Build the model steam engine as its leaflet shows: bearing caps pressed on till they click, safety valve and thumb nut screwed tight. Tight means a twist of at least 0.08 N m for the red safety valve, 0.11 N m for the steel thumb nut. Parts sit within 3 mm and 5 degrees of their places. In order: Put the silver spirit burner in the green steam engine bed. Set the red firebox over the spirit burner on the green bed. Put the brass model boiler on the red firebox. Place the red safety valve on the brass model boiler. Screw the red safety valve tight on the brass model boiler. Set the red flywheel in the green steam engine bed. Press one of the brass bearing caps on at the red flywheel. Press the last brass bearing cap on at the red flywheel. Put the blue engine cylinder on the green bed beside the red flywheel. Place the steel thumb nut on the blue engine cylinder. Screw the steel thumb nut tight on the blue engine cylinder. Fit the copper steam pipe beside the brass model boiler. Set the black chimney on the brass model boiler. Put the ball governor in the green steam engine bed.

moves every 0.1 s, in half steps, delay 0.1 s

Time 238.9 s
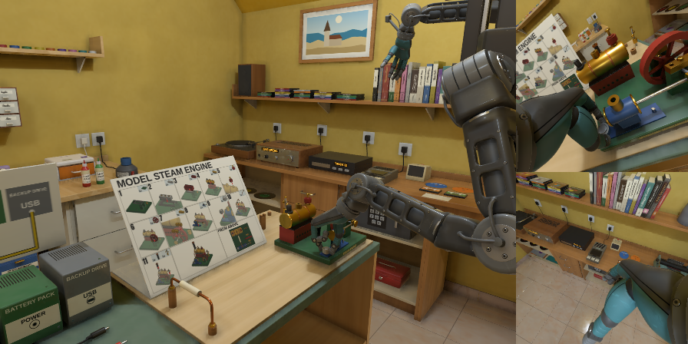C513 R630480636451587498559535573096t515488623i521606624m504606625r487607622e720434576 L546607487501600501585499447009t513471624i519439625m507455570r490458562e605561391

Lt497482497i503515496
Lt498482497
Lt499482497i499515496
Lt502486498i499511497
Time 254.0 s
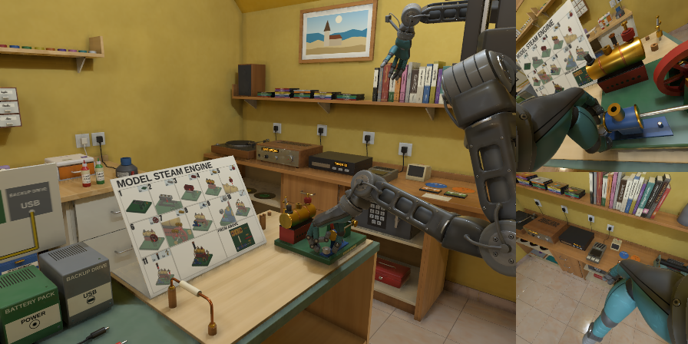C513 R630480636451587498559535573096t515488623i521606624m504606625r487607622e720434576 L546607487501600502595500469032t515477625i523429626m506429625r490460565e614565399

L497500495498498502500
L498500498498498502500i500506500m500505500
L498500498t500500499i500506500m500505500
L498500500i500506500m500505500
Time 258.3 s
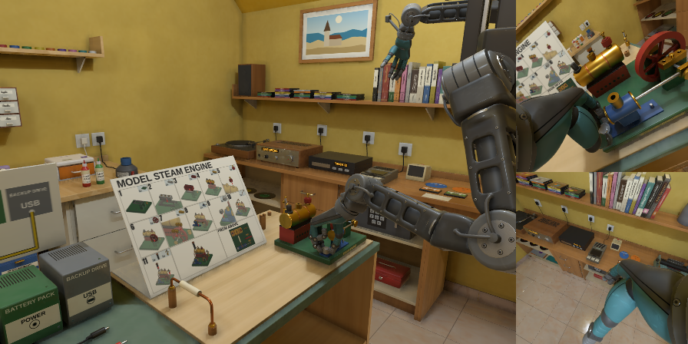C513 R630480636451587498559535573096t515488623i521606624m504606625r487607622e720434576 L545607487500600500579500439016t517473624i524441625m506442625r490457556e602558388

Lt501501500i500499500m500499500
Lt500503500i500497500m500497500
Lt500505500i500496500m500495500
Lt498508500i500488500m500487500r500501504
Lt498505500i499490500m500486500r500502506
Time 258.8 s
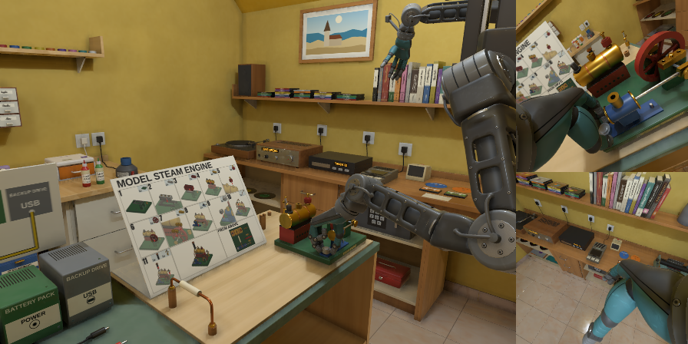C513 R630480636451587498559535573096t515488623i521606624m504606625r487607622e720434576 L545607487500600500579500439024t517476624i524437625m506438625r490457556e601558388

L498500500t498500500i499494500m500492500r500502508
hold
Lm500502500r500500504
Lr500500502
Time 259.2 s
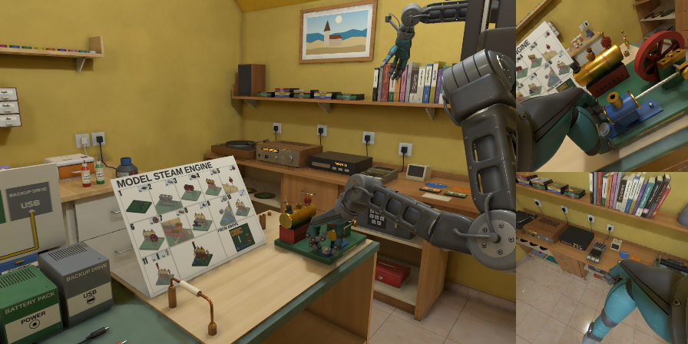C513 R630480636451587498559535573096t515488623i521606624m504606625r487607622e720434576 L545607487500600500579500439035t515478624i524428626m506428625r490460564e601558388

hold
Lr500500501
L500498500
L500480500
L496456497
L481450486496510499500
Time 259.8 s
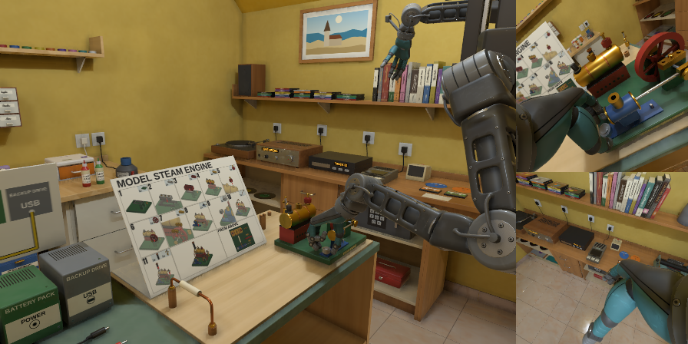C513 R630480636451587498559535573096t515488623i521606624m504606625r487607622e720434576 L545604487500600500579500439034t515478624i524429626m506429625r490459566e600558387

L459460469492522498500
L442472455490530500500
L438480452490534500500
L440486453490536498500
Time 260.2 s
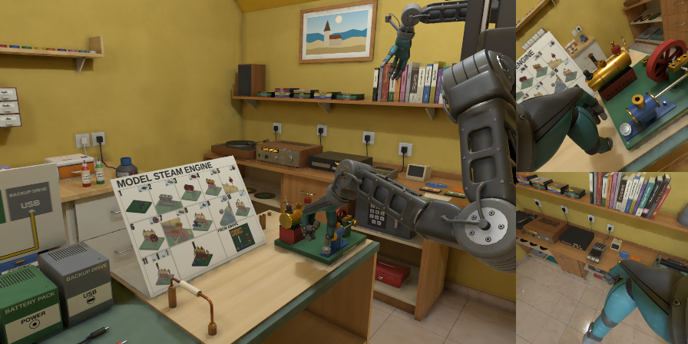C513 R630480636451587498559535573096t515488623i521606624m504606625r487607622e720434576 L536597480500600495568496426034t515478624i524429626m506429625r490459566e586548379

L438486452490536498500
L439488450490534498500
L439488450490534500500
L438486452488534499500
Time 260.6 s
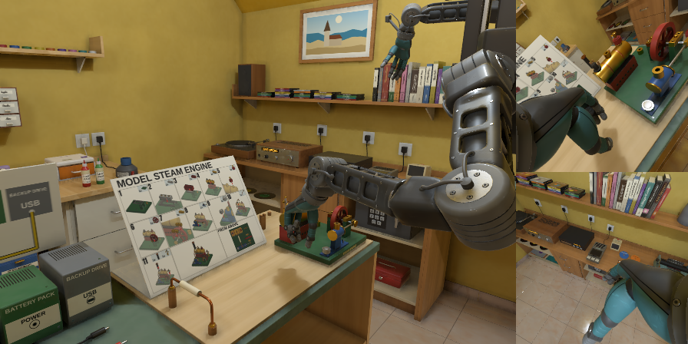C513 R630480636451587498559535573096t515488623i521606624m504606625r487607622e720434576 L523594469498599487546490412034t515478624i524429626m506429625r490459566e573532373

L440486453488534498500
L440488453490534498500
L441488451490534498500
L440488453488536499500
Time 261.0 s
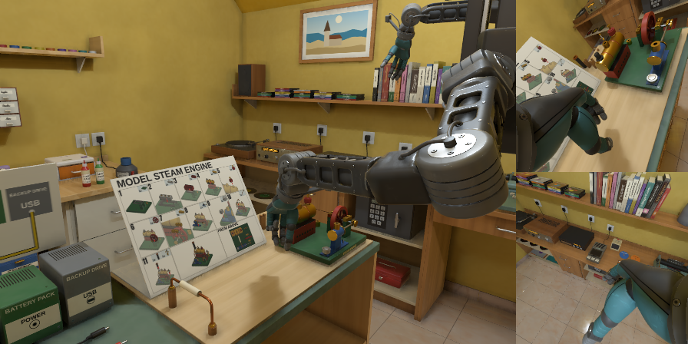C513 R630480636451587498559535573096t515488623i521606624m504606625r487607622e720434576 L510591459495598481523482404034t515478624i524429626m506429625r490459566e565521372

L440486453488536499500
L440486453490534500500
L441488451490534500500
L441490451488536499500
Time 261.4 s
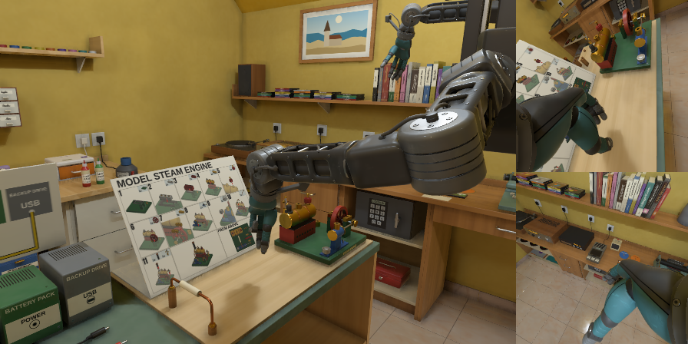C513 R630480636451587498559535573096t515488623i521606624m504606625r487607622e720434576 L497588449489596475498475403034t515478624i524429626m506429625r490459566e557515375

L440488453488536498500
L440486453488534499500
L443486451488534499500e474504525
L445490452488534499500
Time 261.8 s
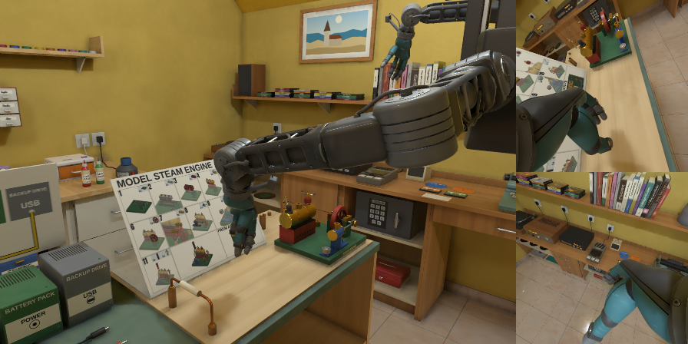C513 R630480636451587498559535573096t515488623i521606624m504606625r487607622e720434576 L484586439483594471473467410034t515478624i524429626m506429625r490459566e550510380

L444492454490534498500
L443490451488534498500
L444488454488534499500
L449498459490532500500
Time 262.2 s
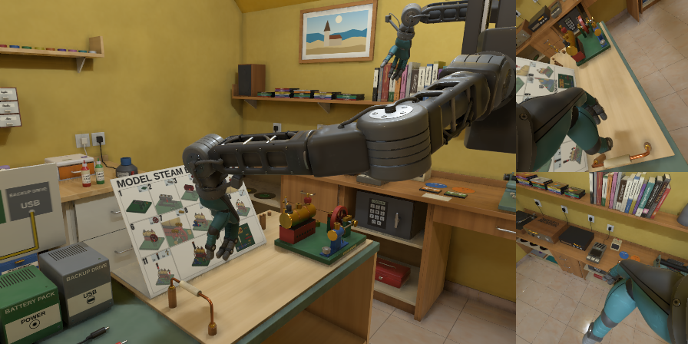C513 R630480636451587498559535573096t515488623i521606624m504606625r487607622e720434576 L471583428476592469451461422034t515478624i524429626m506429625r490459566e545518388

L458512465490526500500
L474524480494516501500
L489528492
L498522498498502500500
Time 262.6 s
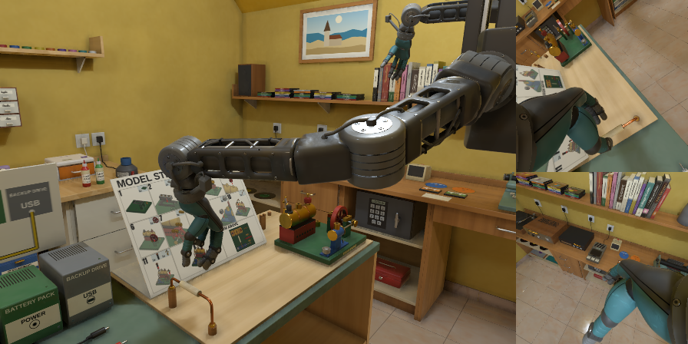C513 R630480636451587498559535573096t515488623i521606624m504606625r487607622e720434576 L464586423471591469440458432034t515478624i524429626m506429625r490459566e542522394

hold
hold
hold
hold
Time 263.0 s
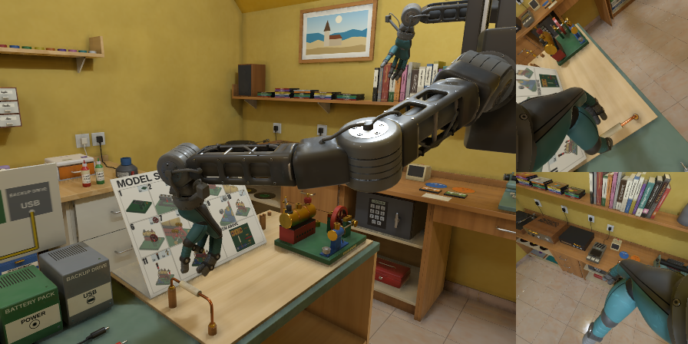C513 R630480636451587498559535573096t515488623i521606624m504606625r487607622e720434576 L464588422471590469439457433034t515478624i524429626m506429625r490459566e542522395

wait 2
L498514498500500502500
L495530495
L495538495
L495534497
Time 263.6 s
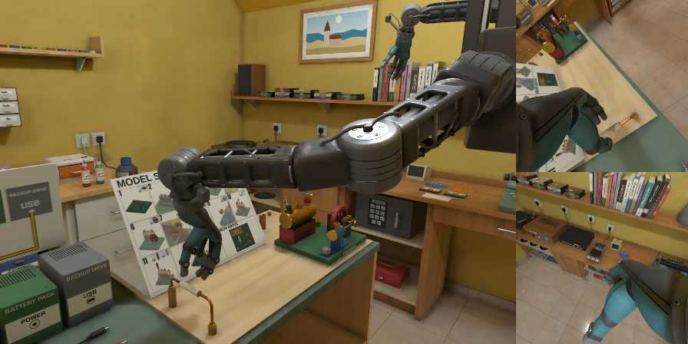C513 R630480636451587498559535573096t515488623i521606624m504606625r487607622e720434576 L463592422470590469440457433034t515478624i524429626m506429625r490459566e542524397

L496530497
L496524497
hold
hold
